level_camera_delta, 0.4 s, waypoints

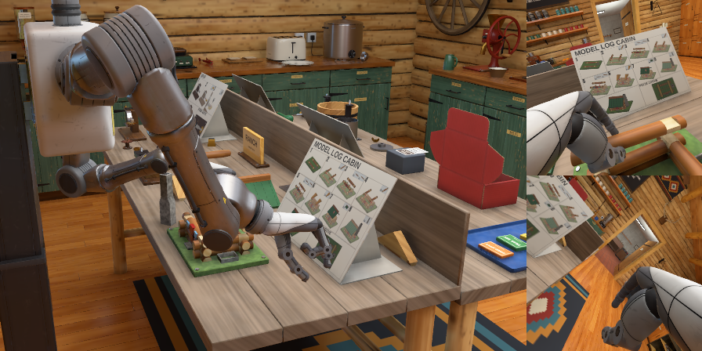R 102 527 1007, 40 91 -10, 86 -34 38, 20, tips 14 25 134, 16 77 135, 7 46 79, -11 43 71. L -95 615 1562, 26 92 -30, -91 13 -40, 10, tips 15 -31 134, 17 -67 135, 7 -48 68, -11 -47 60. Base. Camera 729, 0 32 95, 100 0 0

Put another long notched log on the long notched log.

R500500500t500500500i500499500m500500500r500500500 L501518499500500500490t500483495i502515495m500500500r500500500 B500500500
